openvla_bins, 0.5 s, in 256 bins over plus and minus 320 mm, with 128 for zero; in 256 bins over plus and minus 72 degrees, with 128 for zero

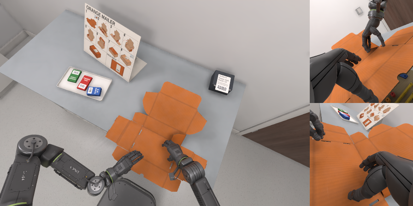R 59 254 777, -31 36 88, -30 -92 26, 60, tips 12 3 105, 18 75 106, 3 75 105, -10 76 102, -23 75 92. L -97 299 749, 42 13 90, -64 75 19, 81, tips 13 11 103, 18 -89 104, 4 -89 105, -11 -90 102, -24 -88 86. Base. Camera 851, 2 -39 -92

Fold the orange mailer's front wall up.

127 131 137 131 135 93 190 128 128 128 128 128 128 128 128 128 128 128 128 128 128 128 124 129 134 157 171 111 255 128 128 128 128 128 128 127 128 128 128 128 128 128 128 128 128 128 128
